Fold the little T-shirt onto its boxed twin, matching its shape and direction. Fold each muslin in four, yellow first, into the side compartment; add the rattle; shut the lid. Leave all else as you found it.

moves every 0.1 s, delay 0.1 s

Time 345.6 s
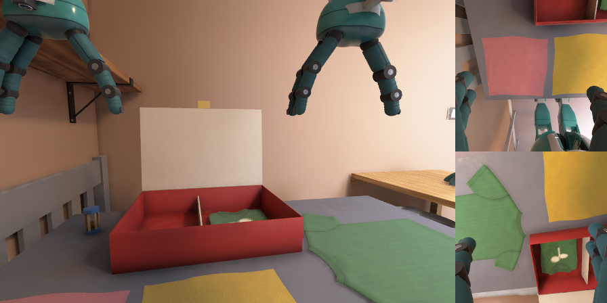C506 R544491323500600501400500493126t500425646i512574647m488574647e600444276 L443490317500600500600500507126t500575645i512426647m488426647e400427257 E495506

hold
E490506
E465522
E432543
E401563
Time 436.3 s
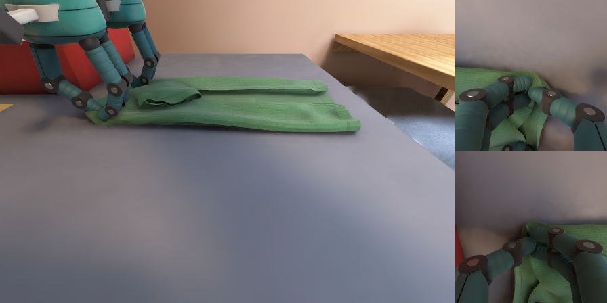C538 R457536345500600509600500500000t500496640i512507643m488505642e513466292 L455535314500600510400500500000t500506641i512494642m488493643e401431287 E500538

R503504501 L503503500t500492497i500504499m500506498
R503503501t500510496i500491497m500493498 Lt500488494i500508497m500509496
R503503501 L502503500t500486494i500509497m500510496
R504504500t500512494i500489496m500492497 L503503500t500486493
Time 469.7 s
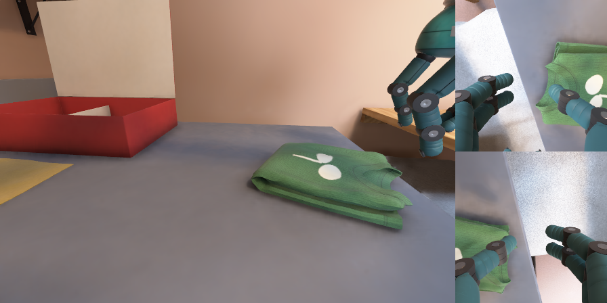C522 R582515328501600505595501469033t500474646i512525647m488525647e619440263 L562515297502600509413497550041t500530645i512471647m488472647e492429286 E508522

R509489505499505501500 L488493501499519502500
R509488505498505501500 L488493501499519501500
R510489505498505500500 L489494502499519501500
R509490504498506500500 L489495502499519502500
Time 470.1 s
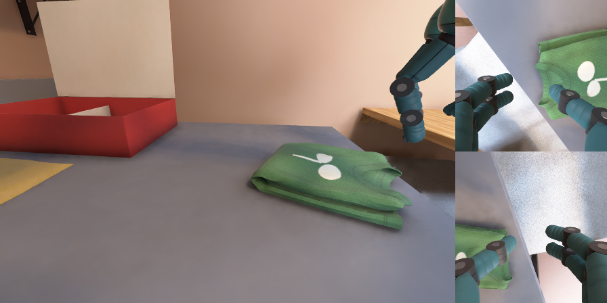C522 R586510330500600503592501462033t500474646i512525647m488525647e619439263 L557512297502600507431496572041t500530645i512471647m488471647e486428289 E508522

R509491503498507500500 L488497502499519502500
R508492502498507500500 L488498503499519502500
R507494501499507500500 L488499503499519502500
R506496500499507500500 L488499503499519501500
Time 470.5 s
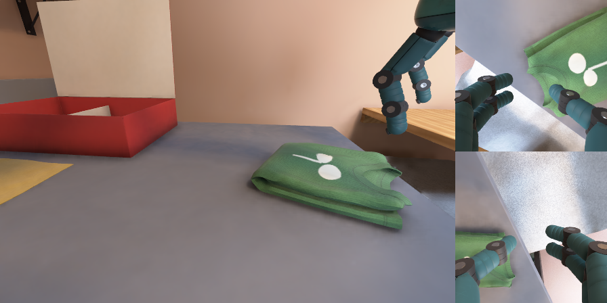C522 R589507331500600500588500452033t500474646i512525647m488525647e618439263 L552511298501600505454496589041t500530645i512471647m488471647e481428293 E508522

R507496498499507500500 L487500503499519501500
R506496498500508500500 L487500504499519501500
R506496499500508500500 L487500505499519501500
R506496499500508500500 L486500505499519501500
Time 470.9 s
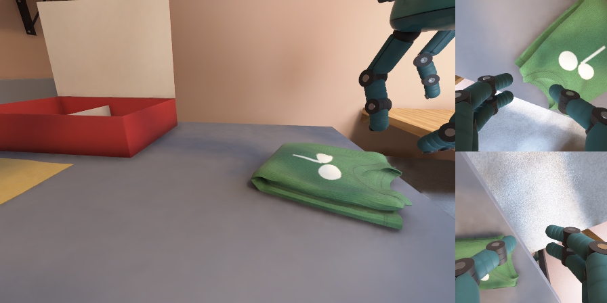C522 R592505330500600500581500441033t500474646i512525647m488525647e619438261 L545511300501600503486497599041t500530645i512471647m488471647e475429297 E508522

R507496499500509500500 L486500506500519500500
R507497498500509500500 L486500506500519500500
R506497498500509500500 L486500507499518501500
R506497498500509500500 L486500508499519501500
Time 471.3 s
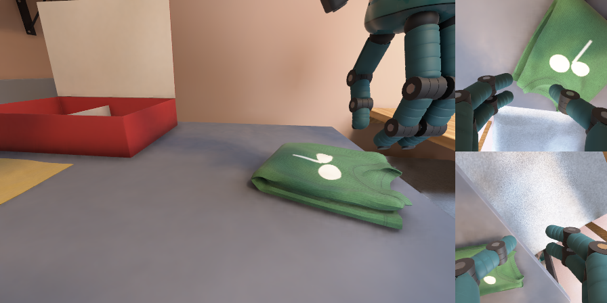C522 R595503329500600500572500431033t500474646i512525647m488525647e620438260 L539511303501600502514498599041t500530645i512471647m488471647e468430300 E508522

R506497499500509500500e500494497 L487500508499519501500
R506497499500509500500e500495497 L487501507499519501500
R506496499500509500500 L487500508500519500500
R506498498500509499500 L487501508500519500500
